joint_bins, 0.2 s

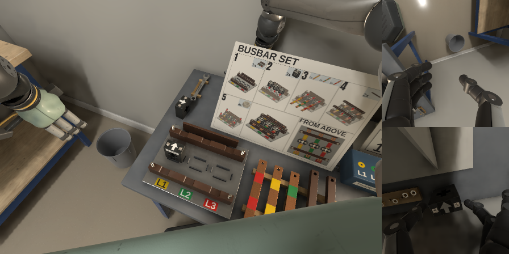R joints 101 33 -118 62 -73 16 69, 666 -344 66, 5 -3 -100, 63 78 1, 75, tips 0 -47 145, 23 102 129, 0 45 147, -23 103 129. L joints 122 59 -111 133 -80 -3 22, 477 278 175, 33 4 -94, 72 63 28, 54, tips 0 37 145, 23 -35 147, 0 -35 147, -23 -35 147. Torso joints 726. Base. Head -9 56. Camera 126 -11 591, 55 -9 -83, -16 -99 0

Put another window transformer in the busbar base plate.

128 128 128 128 128 128 128 151 128 128 128 128 128 128 128 128 128 128 128 128 128 128 128 128 128 128 128 110 128 128 128 128 128 128 128 128 128 128 128 128 128 128 128 128 128 128
